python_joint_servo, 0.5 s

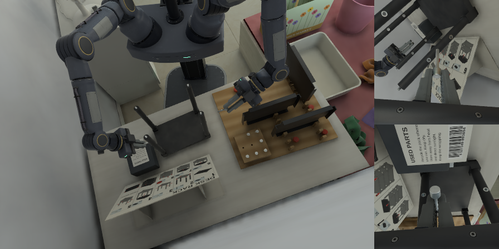R joints -2 65 -5 55 10 71 -117, 599 -111 159, -18 42 -89, -92 -40 0, 5. L joints 22 37 -20 110 73 66 -113, 464 249 215, 47 -78 -42, 48 62 -62, 12. Torso joints 580. Base. Camera 852 252 1092, -34 -17 -93, -5 98 -17
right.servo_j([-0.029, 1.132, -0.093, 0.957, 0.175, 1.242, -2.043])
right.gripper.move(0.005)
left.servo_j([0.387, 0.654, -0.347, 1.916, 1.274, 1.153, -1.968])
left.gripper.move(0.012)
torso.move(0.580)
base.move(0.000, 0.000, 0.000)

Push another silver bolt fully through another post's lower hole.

right.gripper.move(0.000)
left.servo_j([0.596, 0.877, -0.210, 2.097, 1.680, 1.316, -1.994])
left.gripper.move(0.000)
